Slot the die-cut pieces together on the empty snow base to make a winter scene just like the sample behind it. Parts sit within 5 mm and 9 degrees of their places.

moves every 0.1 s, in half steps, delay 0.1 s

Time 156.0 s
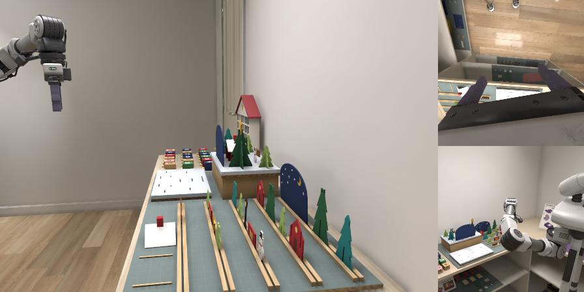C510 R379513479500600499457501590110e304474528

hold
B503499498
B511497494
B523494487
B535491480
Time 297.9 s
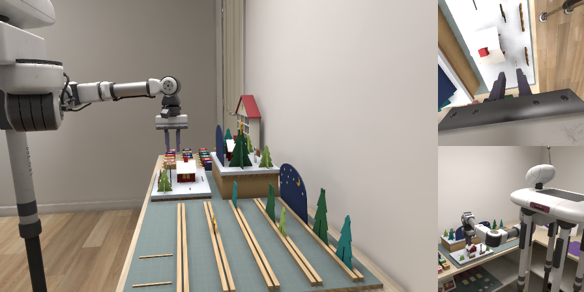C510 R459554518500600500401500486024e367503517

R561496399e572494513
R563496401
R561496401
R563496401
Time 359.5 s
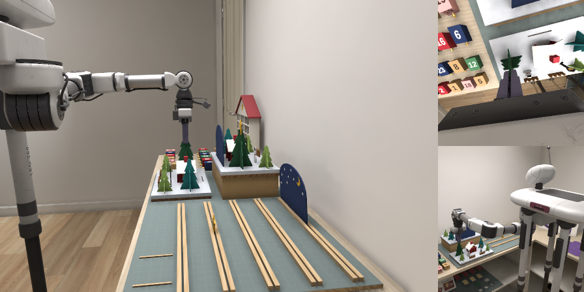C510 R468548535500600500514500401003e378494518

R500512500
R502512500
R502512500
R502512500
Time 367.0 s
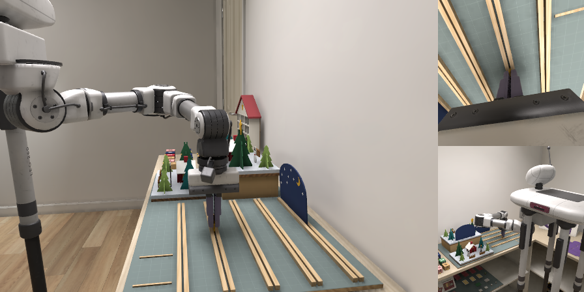C510 R496577415500600499401500486003e454507495

R496442518
R490430538
R485430564
R479438586
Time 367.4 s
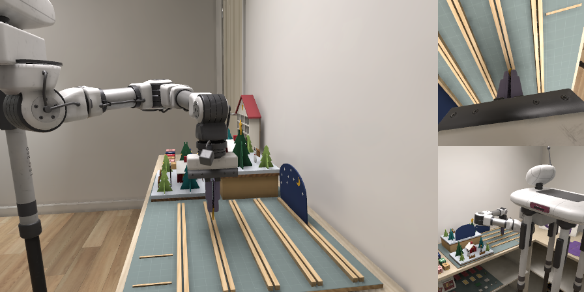C510 R496567418500600499401500486003e451501498

R477450600
R475458606
R475464608e404492549
R475466610e404498543
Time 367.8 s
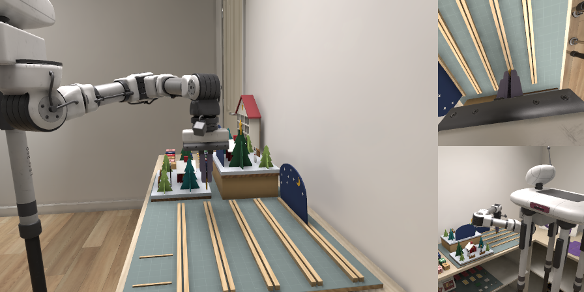C510 R492557435500600499401500486003e434496509

R473468608
R473468608
R475468608
R475466610
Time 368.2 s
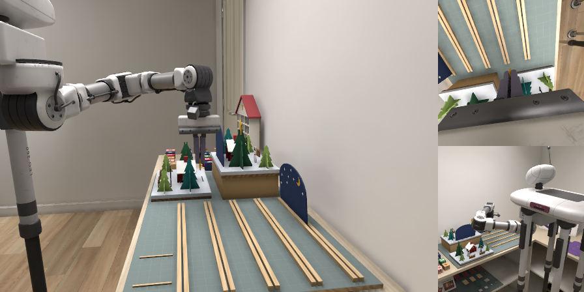C510 R485549460501600499401500487003e414495517

R475468610
R473468608
R473468608
R473466608
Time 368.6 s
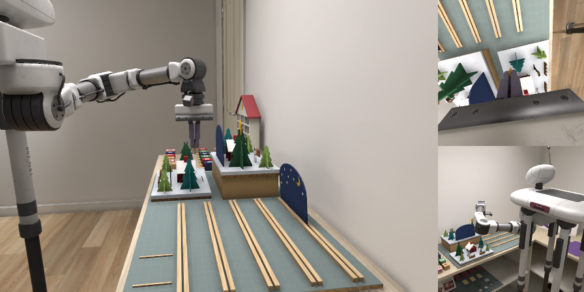C510 R480542483501600499401500487003e397495519

R475468608
R475468608e454470492
R475468610e460464490
R473468610e468476492
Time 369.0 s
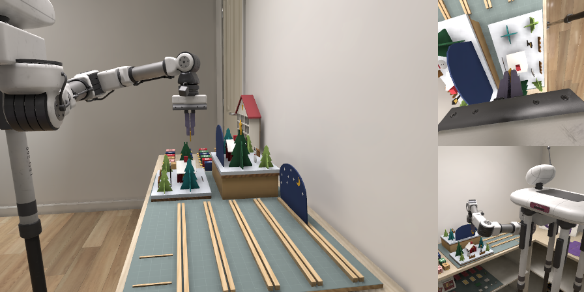C510 R476536502501600498401500487003e386492519

R473478606e478494496
R477488600
R481506582
R486524560
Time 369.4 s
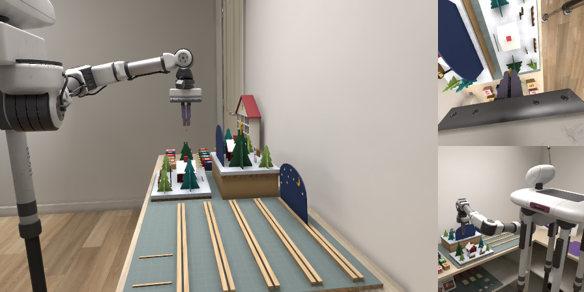C510 R470531527501600498401500487003e381490518

R492536532
R498536512
R500528500
R500518498
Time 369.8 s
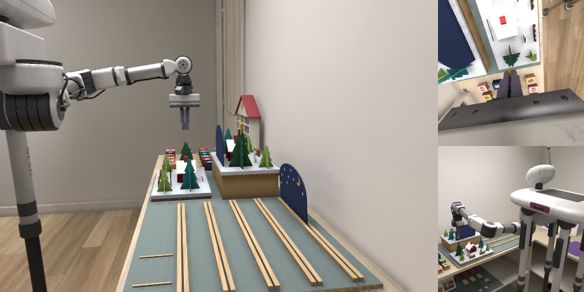C510 R468536535501600499401500487003e380493518

R500510500
R500506500
hold
hold
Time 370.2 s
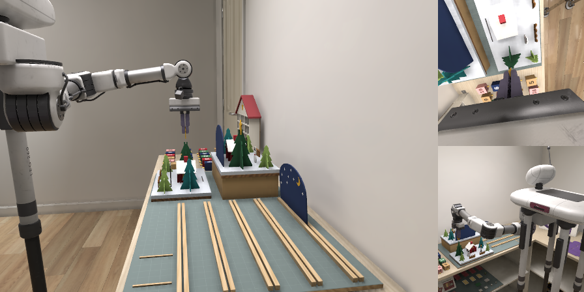C510 R468539535501600499401500487003e379494518

hold
R500504500
R500508500
R500510500
R500510498
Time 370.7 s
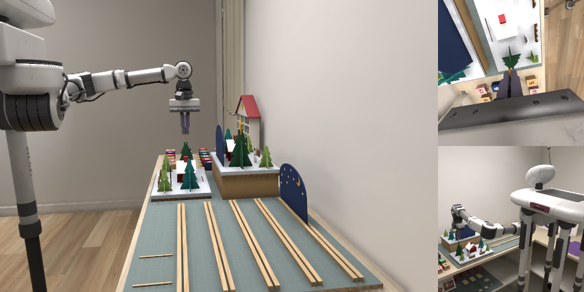C510 R468540535501600499401501487003e379495518

R500510498
R500508500
R500506500
R500506500
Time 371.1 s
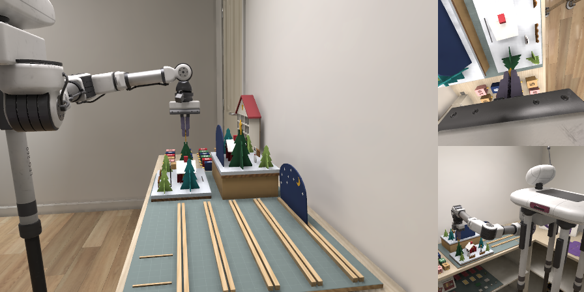C510 R468542535501600499401500486003e379496519

R500508500
R500508500
R500508500
R500510500
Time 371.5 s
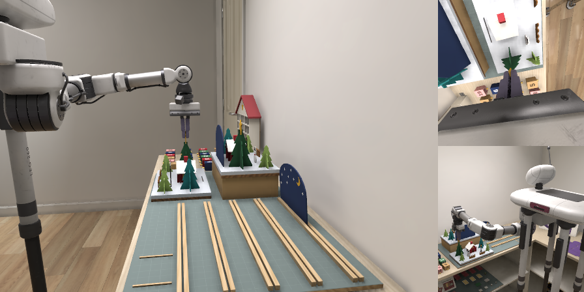C510 R468544535501600499401500487003e379496519

R500510500
R500510500
R500508500
R500508500
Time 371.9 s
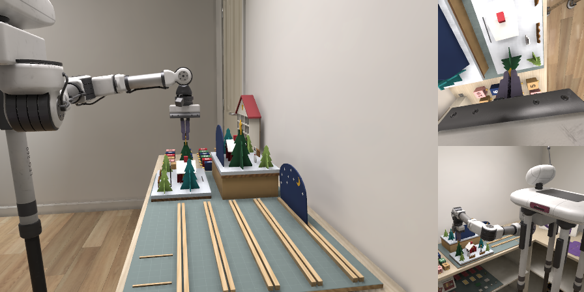C510 R468545535501600499401500487003e379497519

R500506500
hold
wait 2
R500502500500502500521
hold
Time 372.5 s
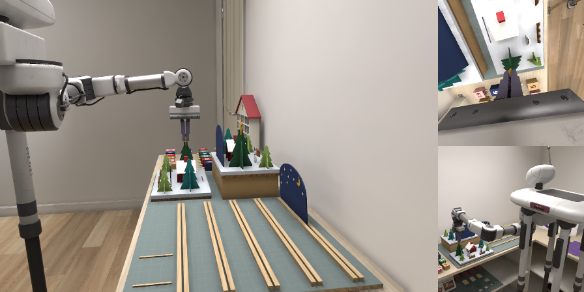C510 R468546535501600499401501487003e379498519

hold
R500500500
hold
hold
